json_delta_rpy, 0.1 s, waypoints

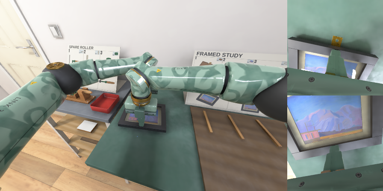R 513 99 36, -1 0 -100, 11 -99 0, 0. L 655 113 35, 1 1 -100, 10 -99 -1, 0. Base. Camera 260 23 368, 79 21 -58, 26 -97 0

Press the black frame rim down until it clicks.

{"right": {"position": {"x": -0.9, "y": -0.2, "z": -8.8}, "rotation": {"roll": 0.0, "pitch": -0.2, "yaw": -0.6}}, "left": {"position": {"x": -0.7, "y": 0.7, "z": -8.4}, "rotation": {"roll": 0.2, "pitch": -0.1, "yaw": -0.9}}, "base": {"forward": 0.1, "left": 0.2, "turn_left": 0.0}}
